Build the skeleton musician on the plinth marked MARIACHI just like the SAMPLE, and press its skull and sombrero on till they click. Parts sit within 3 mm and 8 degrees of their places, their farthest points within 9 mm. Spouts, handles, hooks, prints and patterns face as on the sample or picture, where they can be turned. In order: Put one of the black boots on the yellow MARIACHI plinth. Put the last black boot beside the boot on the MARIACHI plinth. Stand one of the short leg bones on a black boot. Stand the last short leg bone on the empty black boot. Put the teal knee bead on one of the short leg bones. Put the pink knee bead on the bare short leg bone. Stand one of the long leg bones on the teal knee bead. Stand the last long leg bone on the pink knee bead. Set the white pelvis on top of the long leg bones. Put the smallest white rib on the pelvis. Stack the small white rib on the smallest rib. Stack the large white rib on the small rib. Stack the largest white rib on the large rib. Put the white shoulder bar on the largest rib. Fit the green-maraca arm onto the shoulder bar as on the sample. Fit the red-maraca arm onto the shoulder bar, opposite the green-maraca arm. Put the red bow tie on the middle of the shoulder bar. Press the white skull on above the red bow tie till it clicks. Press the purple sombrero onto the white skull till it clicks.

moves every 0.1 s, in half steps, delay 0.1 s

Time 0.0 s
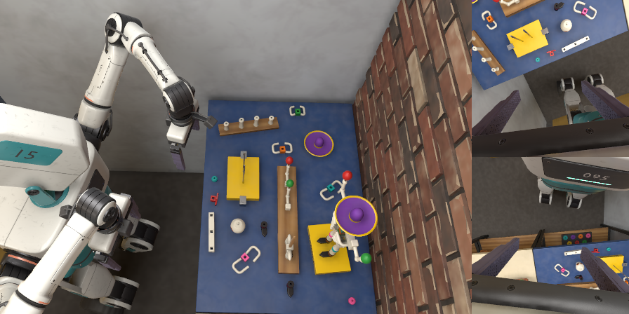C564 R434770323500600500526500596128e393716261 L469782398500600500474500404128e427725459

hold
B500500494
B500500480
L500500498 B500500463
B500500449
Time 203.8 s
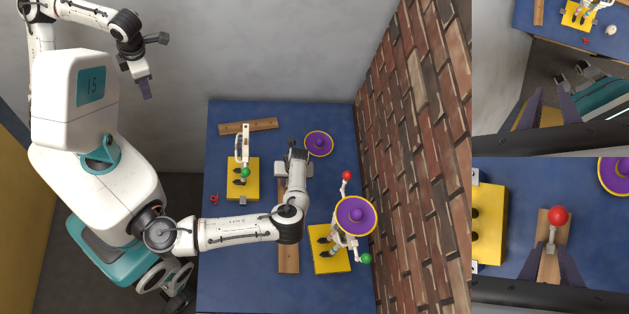C564 R553861402500600509600500496031e537758331 L438758431500600499539500408030e373708464

R500502500
R500500500502500500469
hold
R500500500500500500500
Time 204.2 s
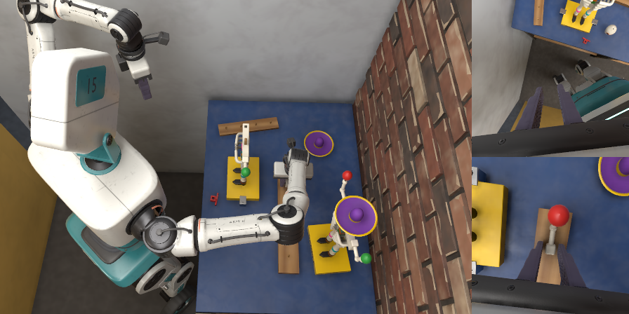C564 R553862402500600510600500496027e537758331 L438758431500600499539500408030e373708464

hold
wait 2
R500500500506500500500
R500498498512500499500
R500498498512500499500
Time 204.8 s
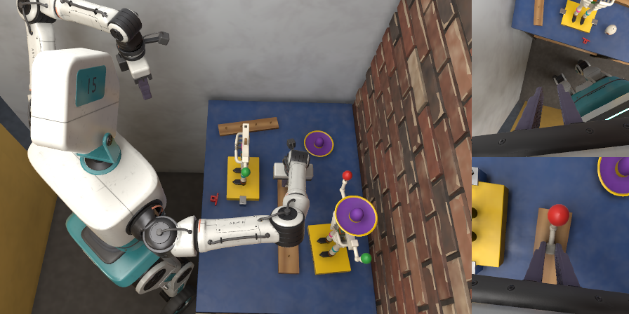C564 R553862402501599513600500496019e537758330 L438758431500600499539500408030e373708464

R500496500508500500500
R500488500
R500478500
R500474500
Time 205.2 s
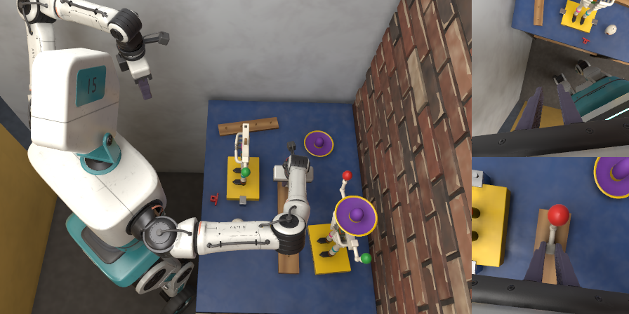C564 R553859401501598518600499496019e537757325 L438758431500600499539500408030e373708464

R500478500
R500486500
hold
hold
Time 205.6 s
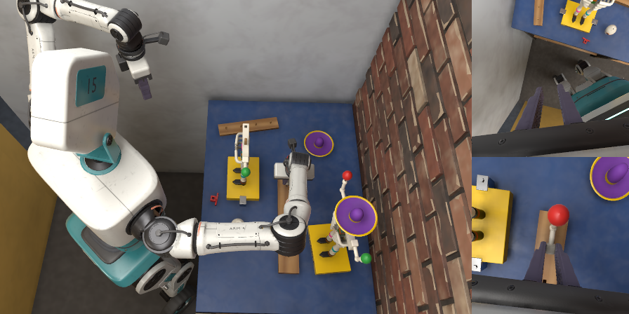C564 R553856401501598518600500496019e537756324 L438758431500600499539500408030e373708464

hold
R500486500
R498468500
R494440502
R490416507e495458488
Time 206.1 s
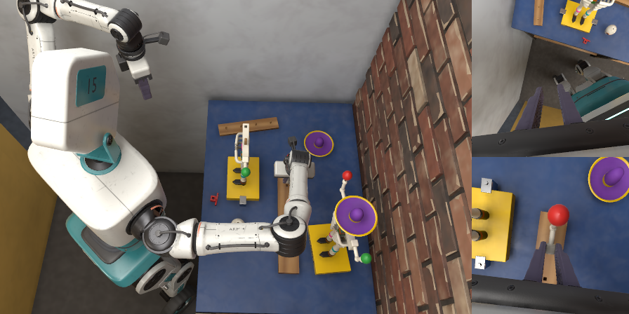C564 R553849402501598518600499496019e537753322 L438758431500600499539500408030e373708464

R483402513498498502500
R477398515
R469400520
R463404524500498500500
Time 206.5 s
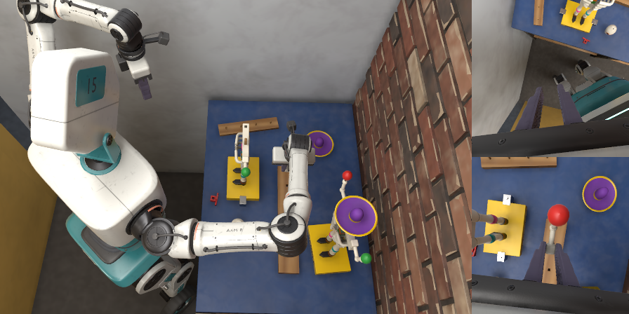C564 R549830404501598517600500497019e536746321 L438758431500600499539500408030e373708464

R460406527
R456408529
R452412531e487456525
R448414531e484452527
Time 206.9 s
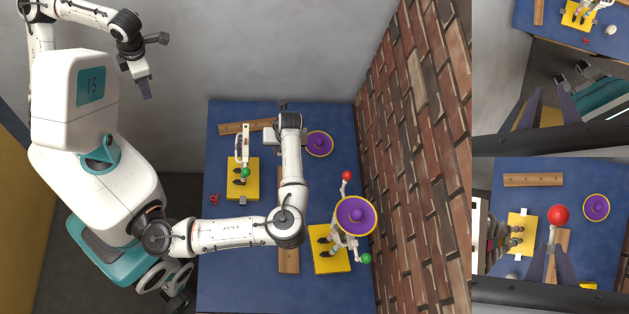C564 R538807411501598517600500498019e533735325 L438758431500600499539500408030e373708464

R444416533e482454529
R440420534500500502500e480458531
R434428534
R432438534
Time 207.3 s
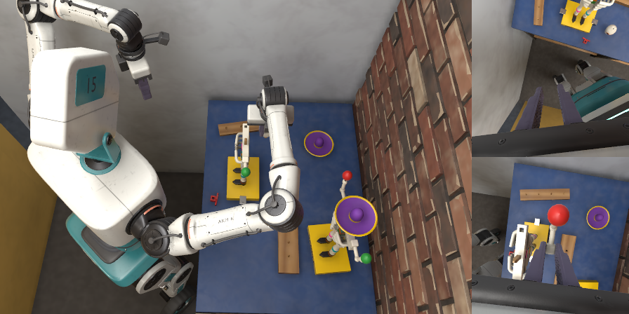C564 R527791418500598518600500498019e530727330 L438758431500600499539500408030e373708464

R436462532
R445488525
R465508516
R485516509
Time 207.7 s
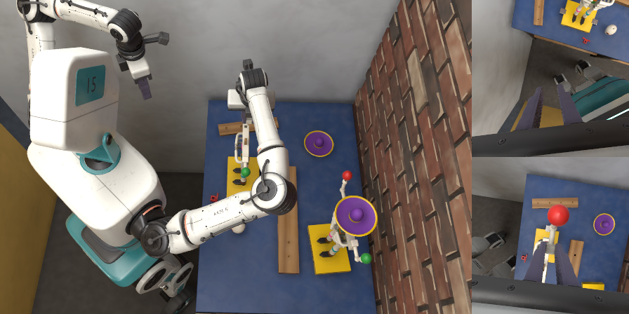C564 R514784424500599517600500498019e526722337 L438758431500600499539500408030e373708464

R496514502
hold
hold
hold
R500504500
